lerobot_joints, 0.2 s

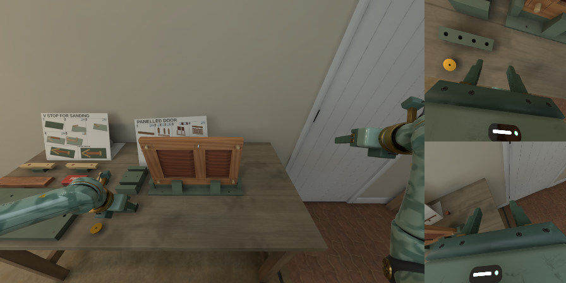R joints 32 32 18 124 77 -134 59, 489 -442 381, 77 -16 -62, -21 -98 0, 62. L joints 55 72 -78 119 70 -72 76, 419 339 120, 36 -1 -93, 0 -100 1, 54. Torso joints 422. Base. Head 0 36. Camera 127 0 645, 81 0 -59, 0 -100 0
{"right_j1.pos": 31.9, "right_j2.pos": 31.5, "right_j3.pos": 18.1, "right_j4.pos": 124.0, "right_j5.pos": 76.8, "right_j6.pos": -133.8, "right_j7.pos": 59.0, "right_grip.pos": 56, "left_j1.pos": 55.3, "left_j2.pos": 72.2, "left_j3.pos": -77.8, "left_j4.pos": 119.2, "left_j5.pos": 69.8, "left_j6.pos": -71.8, "left_j7.pos": 75.5, "left_grip.pos": 49, "t1.pos": 422.3, "forward.pos": 0.0, "left.pos": 0.0, "turn_left.pos": 0.0, "pan.pos": 0.0, "tilt.pos": 36.0}

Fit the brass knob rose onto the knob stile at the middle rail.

{"right_j1.pos": 32.0, "right_j2.pos": 31.5, "right_j3.pos": 18.1, "right_j4.pos": 124.0, "right_j5.pos": 76.7, "right_j6.pos": -133.8, "right_j7.pos": 59.0, "right_grip.pos": 56, "left_j1.pos": 55.3, "left_j2.pos": 75.0, "left_j3.pos": -78.1, "left_j4.pos": 110.3, "left_j5.pos": 82.2, "left_j6.pos": -70.8, "left_j7.pos": 60.9, "left_grip.pos": 49, "t1.pos": 422.3, "forward.pos": 0.1, "left.pos": 0.0, "turn_left.pos": 0.0, "pan.pos": -0.1, "tilt.pos": 36.1}
